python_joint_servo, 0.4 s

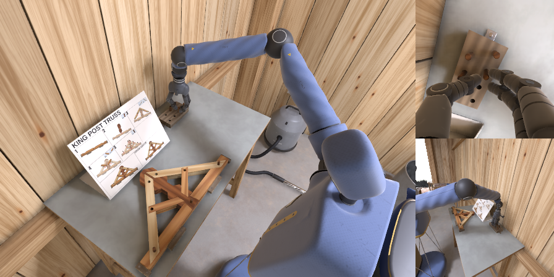R joints 119 26 -131 79 -68 30 -68, 918 -266 72, 0 0 -100, -89 -46 0, 12, tips 0 -18 176, 15 16 178, -15 16 178. Torso joints 648. Base. Camera 192 523 1024, 36 -56 -74, -78 -62 10
arm.servo_j([2.070, 0.461, -2.284, 1.383, -1.180, 0.516, -1.180])
arm.gripper.move(0.012)
arm.move_thumb(0.000, -0.018, 0.176)
arm.move_index(0.015, 0.016, 0.178)
arm.move_middle(-0.015, 0.016, 0.178)
torso.move(0.648)
base.move(0.000, 0.000, 0.000)

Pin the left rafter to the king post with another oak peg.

arm.servo_j([2.065, 0.464, -2.283, 1.387, -1.176, 0.509, -1.177])
arm.gripper.move(0.000)
arm.move_thumb(0.000, -0.013, 0.176)
arm.move_index(0.015, 0.010, 0.178)
arm.move_middle(-0.015, 0.011, 0.178)
